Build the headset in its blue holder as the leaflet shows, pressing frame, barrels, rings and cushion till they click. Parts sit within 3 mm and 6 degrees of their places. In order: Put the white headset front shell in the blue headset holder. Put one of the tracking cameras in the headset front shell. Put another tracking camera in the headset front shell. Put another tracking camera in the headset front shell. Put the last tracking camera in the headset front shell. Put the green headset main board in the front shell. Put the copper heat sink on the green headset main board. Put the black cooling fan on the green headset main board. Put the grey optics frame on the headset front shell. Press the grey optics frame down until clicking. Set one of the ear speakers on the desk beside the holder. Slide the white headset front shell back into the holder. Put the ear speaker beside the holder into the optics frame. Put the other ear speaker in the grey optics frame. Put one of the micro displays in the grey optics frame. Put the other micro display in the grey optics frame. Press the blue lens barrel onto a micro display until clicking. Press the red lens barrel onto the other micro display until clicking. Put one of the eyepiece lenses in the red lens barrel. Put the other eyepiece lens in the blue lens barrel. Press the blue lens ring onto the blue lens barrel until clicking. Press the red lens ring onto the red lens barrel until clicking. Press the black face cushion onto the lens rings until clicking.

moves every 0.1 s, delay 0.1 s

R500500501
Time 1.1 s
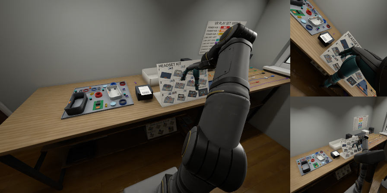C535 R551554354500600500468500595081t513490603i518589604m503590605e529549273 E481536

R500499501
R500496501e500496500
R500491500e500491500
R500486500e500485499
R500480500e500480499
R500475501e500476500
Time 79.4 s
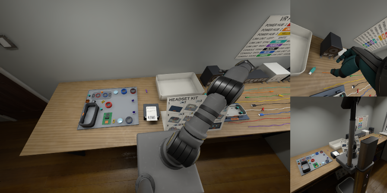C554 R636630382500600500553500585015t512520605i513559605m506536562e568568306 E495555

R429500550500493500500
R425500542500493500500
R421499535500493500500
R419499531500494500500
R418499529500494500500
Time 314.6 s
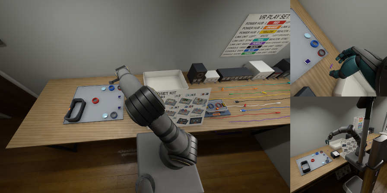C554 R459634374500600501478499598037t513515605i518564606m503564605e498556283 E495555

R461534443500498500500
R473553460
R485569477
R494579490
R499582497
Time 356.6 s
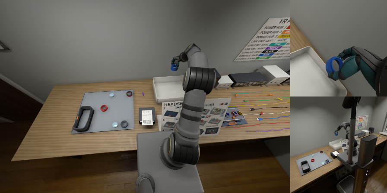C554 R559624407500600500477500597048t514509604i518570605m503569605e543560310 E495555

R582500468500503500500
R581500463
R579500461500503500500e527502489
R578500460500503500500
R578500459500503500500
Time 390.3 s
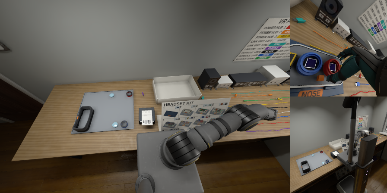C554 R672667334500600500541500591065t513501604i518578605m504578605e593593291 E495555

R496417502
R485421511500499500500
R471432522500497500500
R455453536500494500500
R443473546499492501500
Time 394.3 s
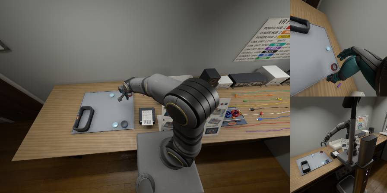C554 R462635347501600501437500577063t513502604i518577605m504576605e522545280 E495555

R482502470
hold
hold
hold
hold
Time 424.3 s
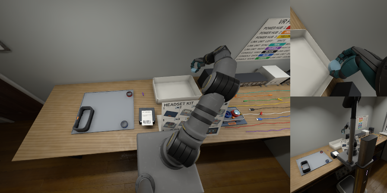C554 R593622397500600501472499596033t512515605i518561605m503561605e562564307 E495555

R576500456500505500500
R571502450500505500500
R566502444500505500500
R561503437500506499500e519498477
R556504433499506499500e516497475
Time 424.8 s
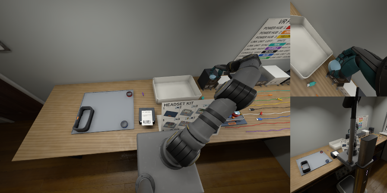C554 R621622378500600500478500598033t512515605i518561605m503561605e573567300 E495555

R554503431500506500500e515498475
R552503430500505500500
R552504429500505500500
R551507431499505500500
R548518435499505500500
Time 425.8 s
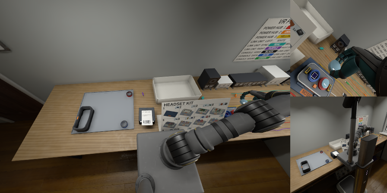C554 R655631333500600501490499600033t512515605i518561605m503561605e587573284 E495555

hold
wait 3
R498500501
hold
hold
hold
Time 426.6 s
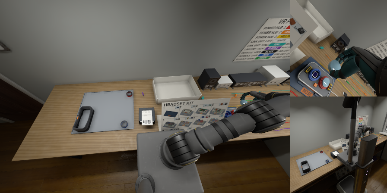C554 R655632333500600500490500600033t512515605i518561605m503561605e587573283 E495555

R499499501
Rt501513498m501494498
hold
hold
R500526500
R501553499
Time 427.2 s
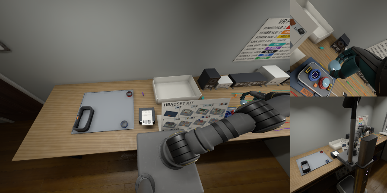C554 R655632333500600500490500600033t512515605i518561605m504561605e587572283 E495555

R501575499
R501581499
R499571500
R499557500
R499538500
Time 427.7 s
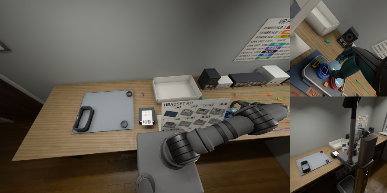C554 R655659332500600500490500600033t512515605i518561605m504561605e592581284 E495555

R500523501
R500511501
hold
hold
hold
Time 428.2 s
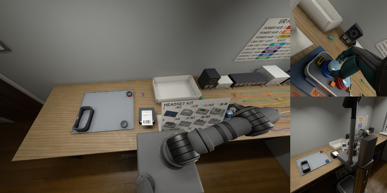C554 R655666333500600500490500600033t512515605i518561605m504561605e594586284 E495555

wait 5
R499500500
R498502499
hold
R499502500
R500502501
hold
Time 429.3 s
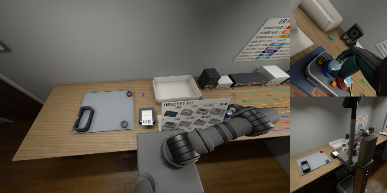C554 R655667332500600500490500600033t512515605i518561605m504561605e594586284 E495555

R500502502
R500502502
R500502502
R500502501
R499502500
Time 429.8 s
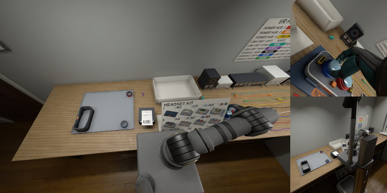C554 R655668333500600500490500600033t512515605i518561605m504561605e594587284 E495555

R499502500
R499503500t502514497i500493499m500495498
R500503500
R500503500
hold
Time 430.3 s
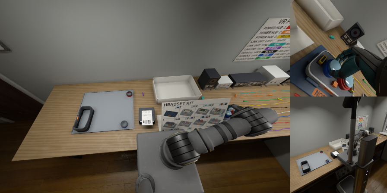C554 R655669333500600500490500600033t513515604i518561605m504561605e594588284 E495555

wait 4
Rt500507499i499496499m500497499
R499500500t500499500i500499500m500499500
Ri500501500m500501500
R500499501t500499500i500502500m500502500
R500498501t500499500i500503500m500503500
R500497501t500498500i500503500m500503500
R499494501t500492500i500509500m500508500
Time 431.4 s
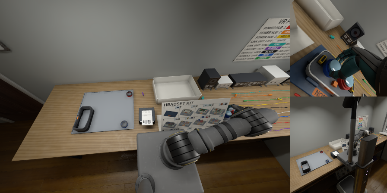C554 R655669333500600500490500600038t513513604i518563605m504563605e594588284 E495555

R499488500t500488500i500513500m500513501
R499468500t500489500i500512500m500513501
R499445500m500508500
R499426502i500503500
R496420506
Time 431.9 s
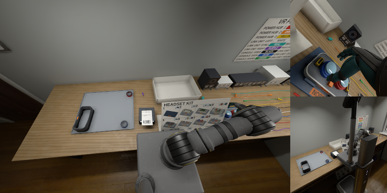C554 R655661332500600500490500600064t513501605i518578606m504578606e593583284 E495555

R485428519500498500500
R473441535500497500500
R461462551500495501500
R454479561499494501500
R450491567500493501500
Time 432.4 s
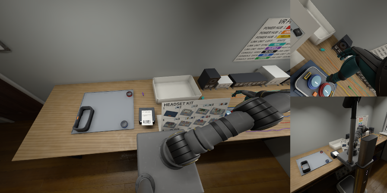C554 R649636341500600501488500599067t513500604i518579606m504579605e585571286 E495555

R449496569500493500500
R448498569500493500500
R448500570500493500500
R447500570500493500500
R446500568501493500500
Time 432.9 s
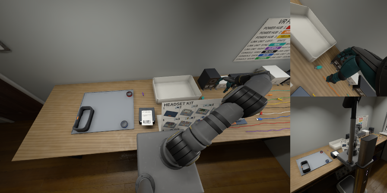C554 R630633367500600500479500598067t513500604i518579606m504579605e578569296 E495555

R441499563501493500500
R435499556501493500500
R428499545500493500500
R422500535500493500500
R418499528500494500500
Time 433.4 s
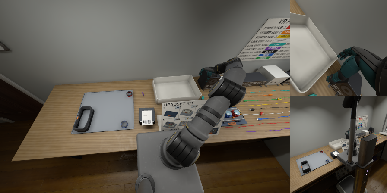C554 R607633391500600500470500595067t513500604i518579606m504579605e571571307 E495555

R417499524500494500500
R416499522500493500500
R416500522500493500500
R416500522500493500500
R416500521500493500500
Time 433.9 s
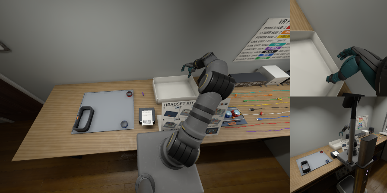C554 R575633401500600500461500592067t513500604i518579606m504579605e559565309 E495555

R416499517501493500500
R415499510501493500500
R416500497500493500500
R417499484500493501500e468482489
R420499472500493501500
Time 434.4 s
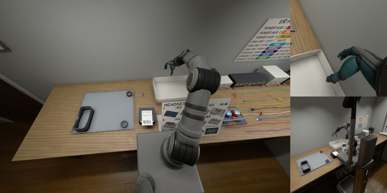C554 R543633407501600500453500588067t513500604i518579606m504579605e547563312 E495555

R422499465500493501500
R424500460500493500500
R425500459500493500500
R425500458500493500500
R425500458499493500500
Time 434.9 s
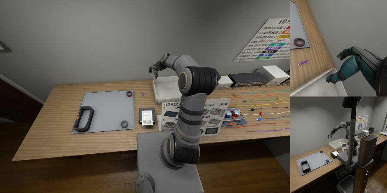C554 R512633395500600501445500584067t513500604i518579606m504579605e537554304 E495555

R427500456499493500500
R430500452499493500500
R438501444500492500500
R447502435500492500500
R458502427500492500500
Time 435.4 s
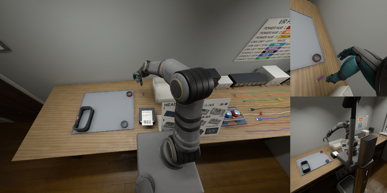C554 R484634377500600500437500578067t513500604i518579606m504579605e528549295 E495555

R466503422500492501500
R471504420499492501500
R475504423499492500500
R483503443
hold
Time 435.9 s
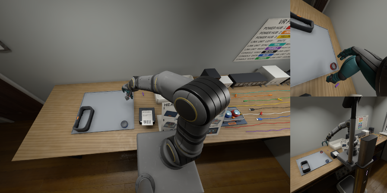C554 R469635348500600501430499571067t513500604i518579606m504579605e528544279 E495555

R497501487499498500500
hold
hold
hold
hold
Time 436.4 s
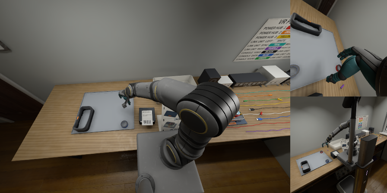C554 R466635340500600500427500568067t513500604i518579606m504579605e529543275 E495555

hold
hold
hold
R502499500
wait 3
R501500501
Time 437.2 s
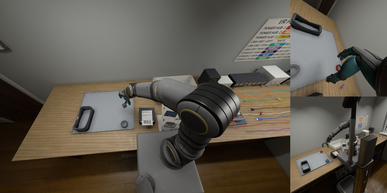C554 R467635340500600500427500568067t513500604i518579606m504579605e529543275 E495555

hold
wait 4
Re497500497
hold
hold
hold
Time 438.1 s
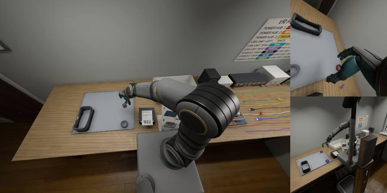C554 R467635340500600500427500568067t513500604i518579606m504579605e528543275 E495555

Re496500496
hold
hold
Re495500495
hold
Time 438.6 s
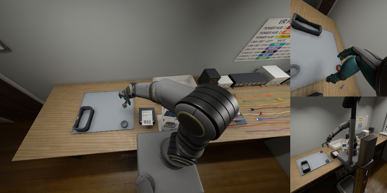C554 R467635340500600500427500568067t513500604i518579606m504579605e527543274 E495555

R500500499e495500495
R497500490500499500500e504499496
R493501477500498500500
R490502467500497500500
R488503462500496501500
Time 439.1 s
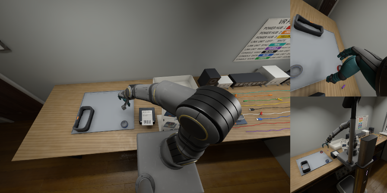C554 R466636336500600500426500568067t513500604i518579606m504579605e528543272 E495555

R487509463
R488517465500497501500
R489523467500497500500
R491535471
R494552478e440510484
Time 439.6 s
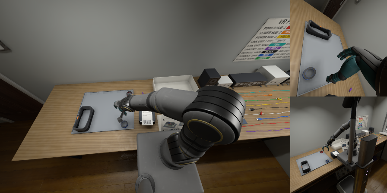C554 R461641322500600500423500564067t513500604i518579606m504579605e530543272 E495555

R496569486e413524478
R498579492e398541476
R500578496e404552481
R502566500499499501500e423553488
R503549501
